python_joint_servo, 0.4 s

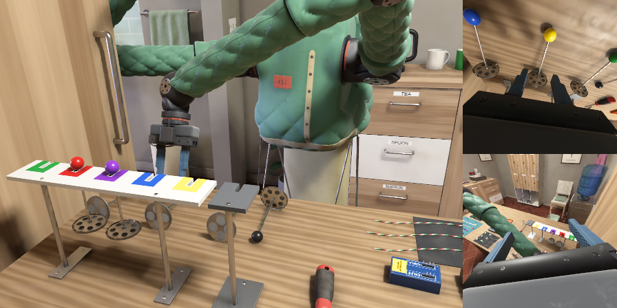R joints 90 58 -30 135 -100 78 32, 539 -203 565, 80 54 -26, 59 -77 22, 110. L joints 119 9 -117 111 -96 68 -69, 690 -132 92, 43 8 -90, -17 99 0, 47. Torso joints 518. Camera 1350 398 495, -81 -44 -39, -46 89 -5
right.servo_j([1.571, 1.012, -0.532, 2.364, -1.745, 1.361, 0.560])
right.gripper.move(0.110)
left.servo_j([2.079, 0.166, -2.050, 1.943, -1.683, 1.185, -1.198])
left.gripper.move(0.047)
torso.move(0.518)

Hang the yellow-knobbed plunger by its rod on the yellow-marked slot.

left.servo_j([2.064, 0.167, -2.059, 1.936, -1.700, 1.176, -1.201])
left.gripper.move(0.042)
